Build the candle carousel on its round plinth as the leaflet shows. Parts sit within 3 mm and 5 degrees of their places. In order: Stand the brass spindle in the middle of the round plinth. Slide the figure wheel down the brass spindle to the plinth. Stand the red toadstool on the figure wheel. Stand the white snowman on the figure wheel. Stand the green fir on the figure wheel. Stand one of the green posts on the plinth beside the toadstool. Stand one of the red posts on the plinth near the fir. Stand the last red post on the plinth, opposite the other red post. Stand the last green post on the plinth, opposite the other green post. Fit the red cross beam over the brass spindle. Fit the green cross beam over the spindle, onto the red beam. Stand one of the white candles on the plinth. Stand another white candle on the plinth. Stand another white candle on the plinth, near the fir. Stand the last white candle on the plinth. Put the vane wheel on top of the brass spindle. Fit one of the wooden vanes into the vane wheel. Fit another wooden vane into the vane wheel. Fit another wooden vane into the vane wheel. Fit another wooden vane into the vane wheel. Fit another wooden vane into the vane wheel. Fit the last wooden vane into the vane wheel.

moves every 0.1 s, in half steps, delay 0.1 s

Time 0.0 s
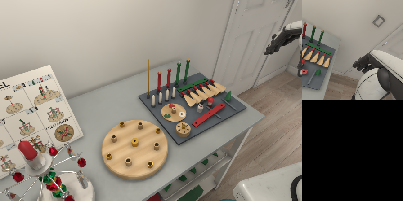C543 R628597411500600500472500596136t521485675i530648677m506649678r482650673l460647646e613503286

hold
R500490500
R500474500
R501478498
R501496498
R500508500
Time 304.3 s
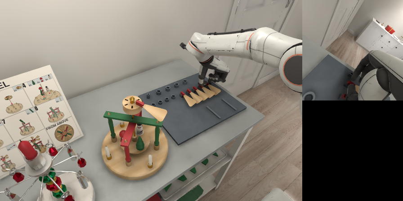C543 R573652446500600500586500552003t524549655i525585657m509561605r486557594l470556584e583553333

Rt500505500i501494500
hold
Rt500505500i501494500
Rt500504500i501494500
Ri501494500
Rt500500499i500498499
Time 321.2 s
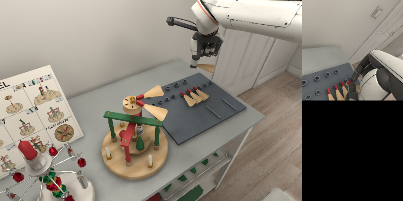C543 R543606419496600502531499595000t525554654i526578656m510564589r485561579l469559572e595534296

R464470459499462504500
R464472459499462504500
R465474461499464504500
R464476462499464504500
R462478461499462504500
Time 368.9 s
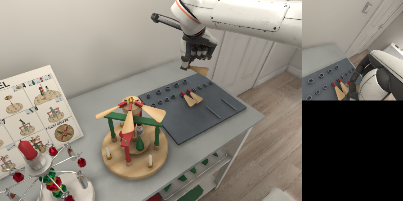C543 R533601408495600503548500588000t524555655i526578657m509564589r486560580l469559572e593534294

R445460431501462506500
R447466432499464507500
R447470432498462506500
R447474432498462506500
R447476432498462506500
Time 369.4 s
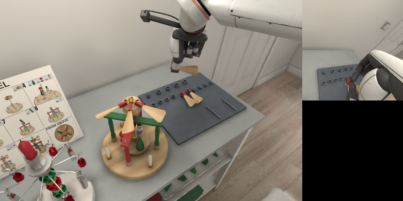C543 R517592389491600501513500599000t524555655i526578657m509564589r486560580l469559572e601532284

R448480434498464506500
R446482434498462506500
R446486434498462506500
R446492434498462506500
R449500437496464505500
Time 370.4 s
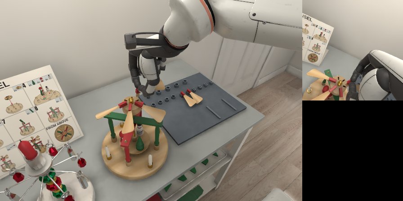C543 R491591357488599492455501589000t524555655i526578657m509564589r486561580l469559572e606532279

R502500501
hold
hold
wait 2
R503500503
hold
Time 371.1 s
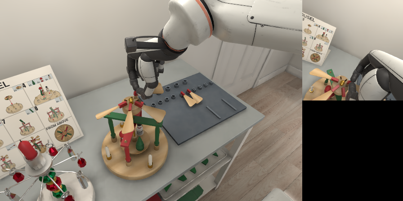C543 R491591357487599492455501589000t525554655i526578657m509564589r485561579l468559572e606532279

hold
hold
R504500498500498503500
R507504498502496504500
R508506499505496504500
R506506499
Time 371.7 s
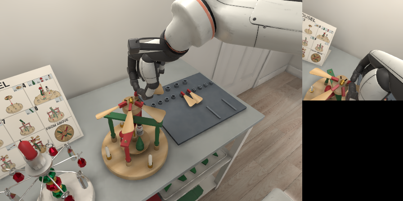C543 R492592357485599493453499588000t525554655i526578657m509564589r485561579l468559572e608532278

R502504501
R503502503
R503502503
R503502503
R502504501500500497500
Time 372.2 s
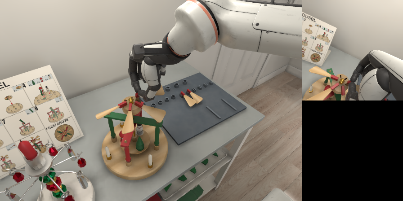C543 R492594358485599494453498588000t525554655i526578657m509564589r485561579l468559572e608532278

R501502498504500493500
R497500497509500486500
R494500495511502483500
R494502495510502482500
R497506497507500488500
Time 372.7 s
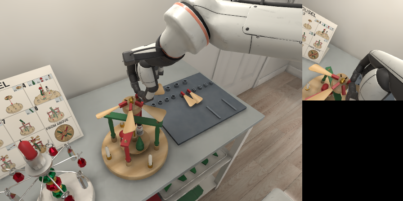C543 R492595357495600500453498588000t525554655i526578657m509564589r485561579l468559572e605532281

R500508500504500493500
R501510498501500496500
R503506500
R503502500
hold
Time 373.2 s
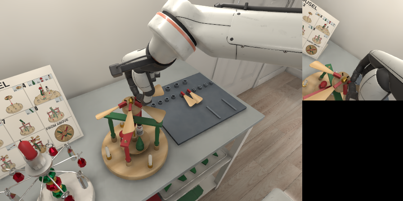C543 R491597357501600502453498588000t525554655i526578657m509564589r485561579l468559572e603532281

hold
Rt502507496i501493496
Rt500503499i500498499
Rt500499500i500501500
Rt500498500i500502500
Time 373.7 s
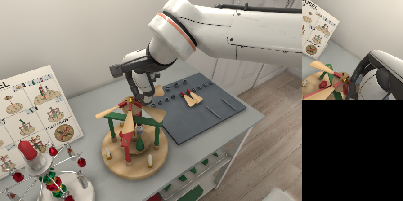C543 R491597357501600502453498588000t525554655i526578657m509564589r485561579l468559572e603532281

Rt500497500i500503500
Rt500496500i499504500m500500502r500499501l500499501
Ri499505500m500499508r501496504l501498505
Ri499503500m500498510r501495506
Rm500498510r500498508l502498508
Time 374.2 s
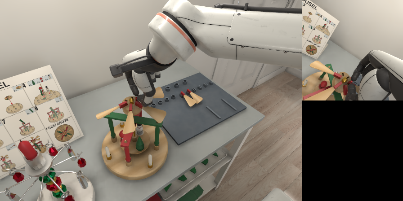C543 R491597357501600502453498588002t525550655i525584657m509562596r486557583l469557576e603532281

Rm499499507r500500506l501499506
Rr500500504l500500504
Rm500500503r500500503l500500502
Rm500501503r500500503l500500503
Rr500500503l501500502
Rr500500503l501500502
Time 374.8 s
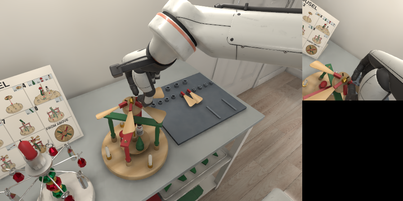C543 R491597357501600502453498588002t525550655i525584657m509561604r486557591l469556583e603532281

R503496500
R503478500
R505458504500502500500
R516454518500510500500
R529462534500520500500
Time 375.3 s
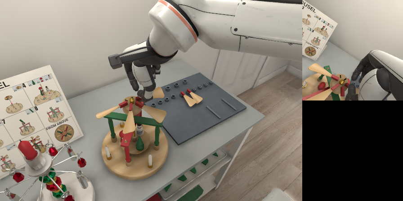C543 R493590359501600502456498590002t525550655i525584657m509562605r486557594l470556584e603532281

R539478550500528500500
R545490558500534500500
R548502561498536499500
R548506561500536500500
R548512564500538500500
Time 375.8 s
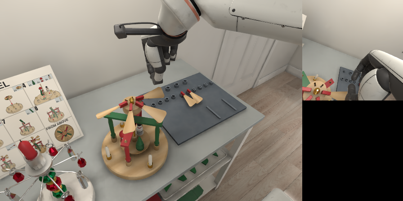C543 R504588374500600501486499599002t525550655i525584657m509562605r486557594l470556585e600532284

R548518561501536498500
R550522562501536498500
R550524562501538498500
R548526561501536498500
R548530561501536498500
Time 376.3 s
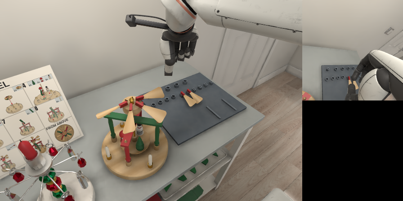C543 R517594391500600500521500598002t525550655i525584657m509562605r486557594l470556585e594533290

R548534561501536498500
R547538560501536498500i501499499
R548540561501536498500
R548546561500536500500
R550552562500538500500i499500500
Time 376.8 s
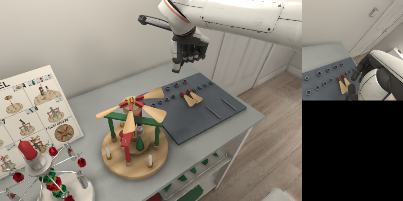C543 R530605408499600500553501585002t525550655i526584657m509562605r486557594l470556585e587536300

R549556559501538498500i499500500
R546562557501534498500
R546570557501534498500
R542578553501532498500
R535582545501526498500
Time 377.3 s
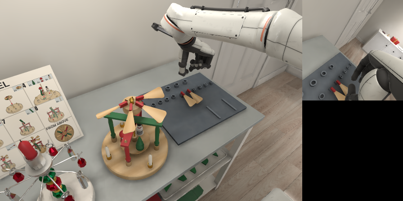C543 R543623424499600499578501562002t525550655i525584657m509562605r486557594l470556585e579544316

R529588534503520500500
R522588524503516500500
R514574512502510501500
R506552505
R503524500501500498500i501500500
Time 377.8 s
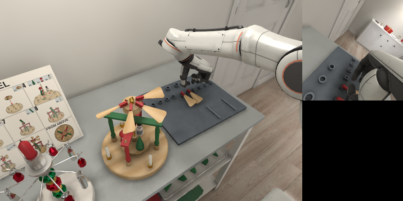C543 R548645431499600500586501552002t525550655i525584657m509562605r486557594l470556585e576550325

R501504498501500498500m499500500
hold
Ri499500500m500500501
Rm501500500
hold
R500498497
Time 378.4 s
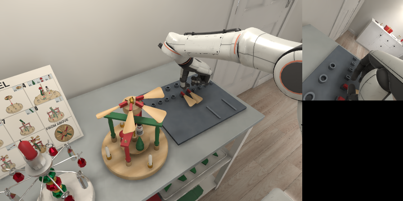C543 R548645431500600500586500552002t525550655i525584657m509562605r486557594l470556585e575550326

hold
hold
hold
R501514498
R501528498
R501532498
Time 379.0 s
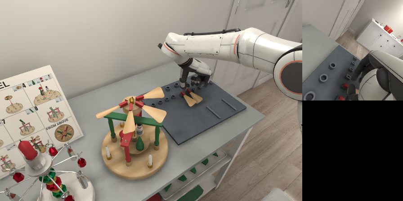C543 R547647430500600500586500552002t525550655i525584657m509562605r486557594l470556585e575550326

R501524498
R503512497
R501502498
hold
hold
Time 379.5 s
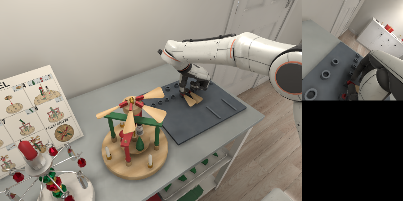C543 R547652430500600500586500552002t525550655i525584657m509562605r486557594l470556585e574552327

Rt500503500i501497500
Rt500505500i501495500
hold
Rt500504500i500495500
Rt500504500i500495500
Rt500499500i500498500
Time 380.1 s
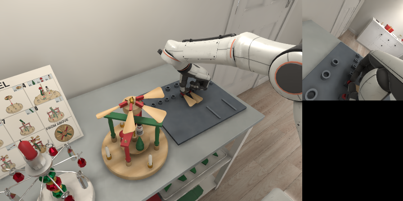C543 R547652430500600500586500552000t525554656i526578657m509562605r486557594l470556585e574552327

Rt500502498i500497498m500500499r500500499l500500499
Rt501503497i501497497m500500497r500501497l500500497
R501500498t501505498i501496498m500500496r500500496l500500496
Rm500500495r500500496
Rt500506498i500495498m500500495r500500496l501501497
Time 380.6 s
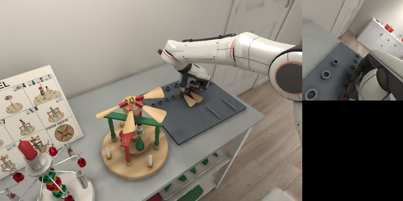C543 R547652430500600500586500552000t525554655i527578657m509562601r486557590l470556581e574552327

Rt500506497m500500496r500501496l501501497
Rt501507497i501494497m500500496l501501497
Rt501508496i501493496m500500496r500501497l500501497
Rm500501496r499501497l500501497
hold
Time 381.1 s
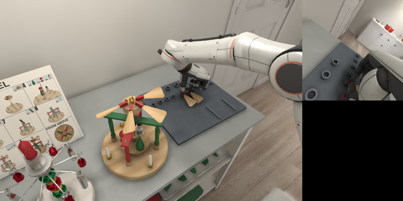C543 R547652430500600500586500552000t524554655i526578657m510562594r486558585l470558576e574552327

Rt501509495i502491495m500501497r499501497l500501497
hold
Rt501510495m500501497r500501497l500501498
hold
R501496498r500502498l500500499
R501484498
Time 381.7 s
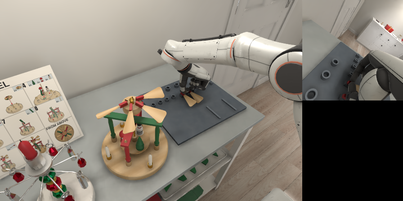C543 R547652430500600500586500552000t525554655i526578657m510564590r486559581l469559573e574552327

R501464498
R500444497500498500500
R497432495500496500500
R490416487500488500500
R484404479502478501500
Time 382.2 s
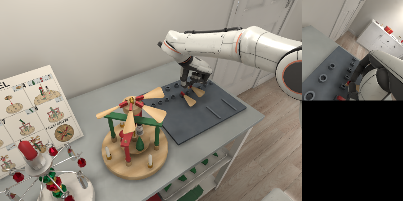C543 R547639430500600501584500554000t524554655i526578657m510564590r486561580l468559573e577547322

R477410471502470501500
R474422465502466501500
R471436463500464503500
R473444464500464503500
R471450466500464503500
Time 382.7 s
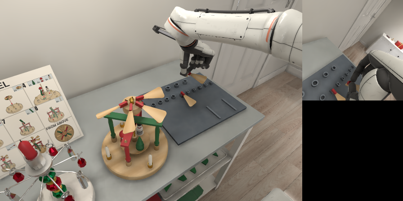C543 R539617421498600501564500577000t524554655i526578657m510564590r486561580l468559573e585539307

R471454463500464503500
R473458464500464503500
R474462465500464503500
R473466464499464504500
R471468463501464506500
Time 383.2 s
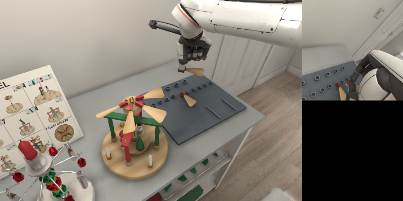C543 R531606412497600501533500594000t524554655i526578657m510564590r486561580l468559573e592535296

R471470466501464506500
R473472467499464504500
R474474465499466504500
R473474464499464504500
R471476466499464504500
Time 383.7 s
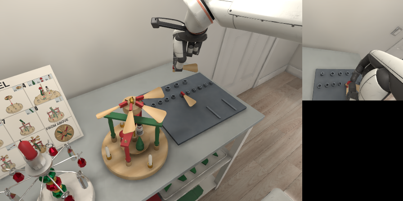C543 R522598402494600500499500600000t524554655i526578657m510564590r486561580l468559573e598533289

R471480466497464503500
R471480466497464503500
R473480467499464504500
R471482466499464504500
R471482466496464505500
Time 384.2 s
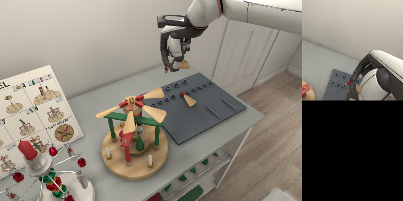C543 R514593392493600497465500594000t524554655i526578657m510564590r486561580l468559573e601533285

R471484466496464505500
R473486467497464503500
R471488466497464503500
R470488467495464503500
R471490466495462503500
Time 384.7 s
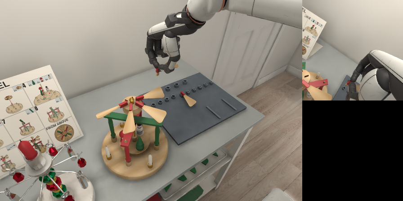C543 R505589383494600493435501576000t524554655i526578657m510564590r486561580l468559573e600533286

R471492466495464503500
R471492466496464502500
R470494467496464502500
R470494467495464503500
R471496466495464503500
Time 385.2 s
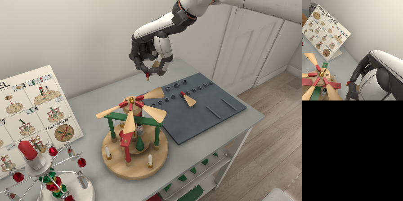C543 R497587373496599489412502548000t524554655i526578657m510564590r486561580l468559573e596533290

R471500466496464502500
R470502464494464501500
R470506467494466501500
R472510469496466502500
R479518475497474500500
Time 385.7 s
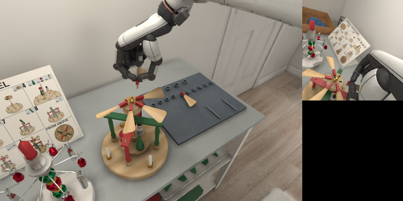C543 R488588364500599486401502516000t524554655i526578657m510564590r486561580l468559573e590535297

R488522483497484500500
R496514492497492500500
hold
R503498500
hold
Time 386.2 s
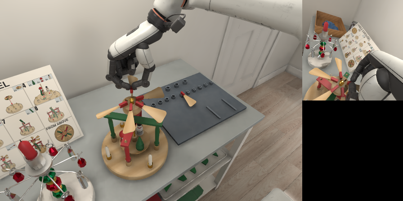C543 R485591361502599485400503504000t524554655i526578657m510564590r486561580l468559573e588536299

hold
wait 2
R506498499
Rt502510495m500500499r500501499
hold
hold
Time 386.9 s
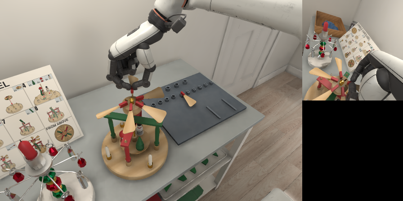C543 R486591361502599485400502505000t524554655i526578657m510564589r486561580l468559573e588536298

R503500500500500503500
R504504498501500508500
R504506498501500511500
R504506498
R502504501
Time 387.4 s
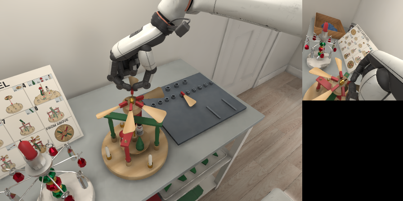C543 R486593361496599485400497505000t524554655i527578657m510564589r486561579l468559572e590535297

R500502503
hold
R502502501
R501502498503500500500
R503502497510500501500
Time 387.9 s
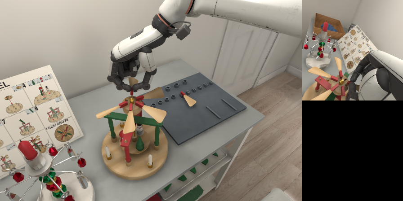C543 R485594362496599485400497505000t524554655i527578657m510564589r486561579l468559572e590535297

R504500493517500501500
R503500490521500499500
R502502491518500500500
R502504494514500502500
R504508495510500501500
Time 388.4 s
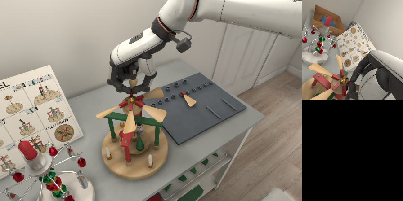C543 R485595361497600500400497504000t524554655i527578657m510564589r486561579l468559572e594533291

R503508497
R501506498
hold
hold
R503498500
